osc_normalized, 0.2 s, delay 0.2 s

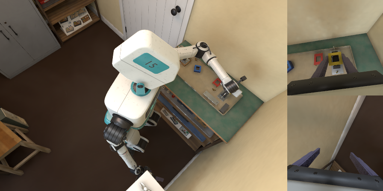R 344 -300 412, 62 14 -77, -78 11 -61, 128. L 553 419 887, 20 51 -84, 93 -37 0, 55. Base. Camera 257 -356 2038, -18 37 -91, 90 44 0

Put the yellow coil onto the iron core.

[0.000, 0.000, 0.000, 0.000, 0.000, 0.000, -1.00, 0.002, 0.000, -0.016, 0.000, 0.000, 0.000, 0.27, 0.000, 0.000, 0.000]
